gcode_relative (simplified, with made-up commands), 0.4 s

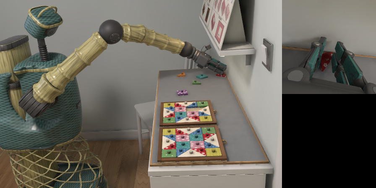R 1002 181 49, 86 -7 -50, -8 -100 0, 25. Base. Camera 904 -1588 629, -19 91 -37, 98 17 -9

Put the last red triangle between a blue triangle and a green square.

G91 G1 X0.1 Y0.0 Z0.9 A0.0 B0.0 C0.0 S0.0
